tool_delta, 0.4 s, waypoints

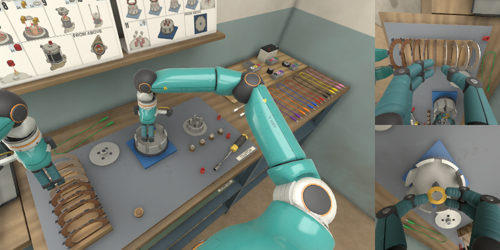R -88 587 495, 1 100 0, 3 0 -100, 29, tips 0 -25 130, 12 21 131, -12 21 131. L -304 506 263, 0 100 0, -60 1 80, 14, tips 0 16 145, 12 -15 147, -12 -15 147. Base. Camera 692, 7 73 68, 100 -9 0

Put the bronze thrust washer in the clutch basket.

R501499503500500500485t500504499i500497499m500497499 L500500500500500500501t500500500i500500500m500500500 B500500500
